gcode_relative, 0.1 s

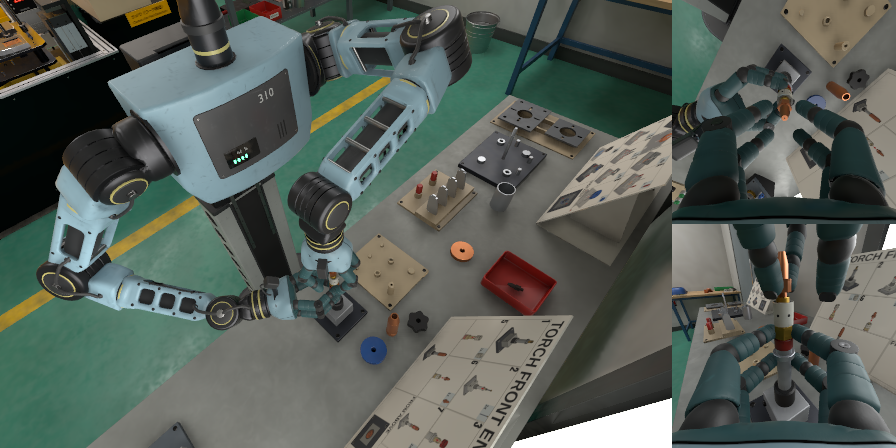R 357 -49 139, 53 85 1, 85 -53 -1, 10, tips 18 -14 131, 19 13 130, -19 13 131, -19 -13 131. L 370 -60 208, 0 0 -100, 79 62 0, 22, tips 19 19 131, 19 -19 131, -19 -19 131, -19 19 131. Base. Camera 621 -243 782, -47 39 -79, 70 72 -6

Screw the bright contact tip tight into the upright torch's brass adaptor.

T1 G91 G1 X0.0 Y0.0 Z0.0 A0.0 B0.0 C0.0 S0.0
T2 G91 G1 X0.0 Y1.0 Z0.3 A-0.3 B0.4 C1.0 S15.4
T2 M100 (thumb) 0.0 -2.7 0.0
T2 M100 (index) 0.0 3.0 0.0
T2 M100 (middle) 0.0 2.3 0.0
T2 M100 (ring) 0.0 -2.9 0.0
